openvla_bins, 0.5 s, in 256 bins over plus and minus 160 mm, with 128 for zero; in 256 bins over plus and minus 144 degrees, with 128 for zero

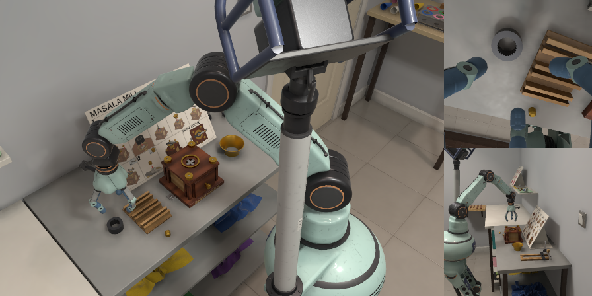R -308 160 1192, -1 72 69, 83 -38 41, 69, tips 0 -43 147, 37 22 146, -37 21 147. Base. Camera 1049, 2 -73 -68

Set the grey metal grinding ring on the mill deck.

116 158 148 128 125 125 126 128 128 128 128 128 128 128 128 128 128 128 128
